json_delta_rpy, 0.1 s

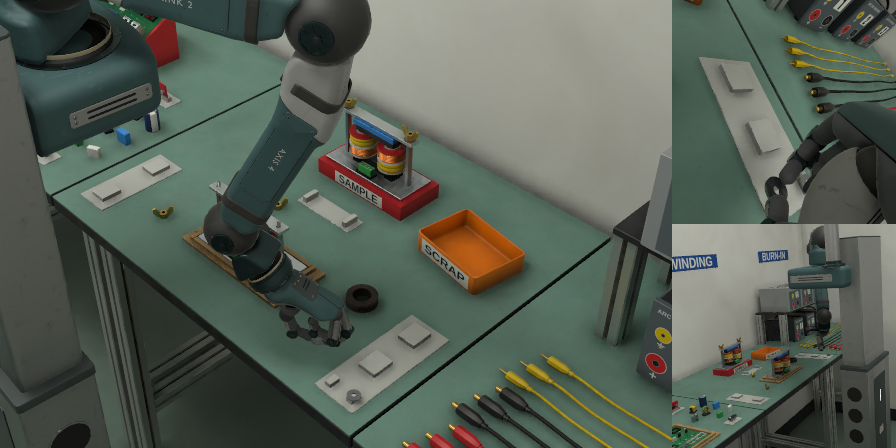R 250 -251 51, 0 0 -100, 57 -82 0, 6, tips 17 31 106, 18 60 109, 6 44 66. Base. Camera -420 -1095 1136, 50 60 -62, 76 -65 -1

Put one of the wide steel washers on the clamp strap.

{"arm": {"position": {"x": 4.2, "y": 19.9, "z": 10.0}, "rotation": {"roll": -0.1, "pitch": 0.1, "yaw": 3.3}, "grip": 0.03}}
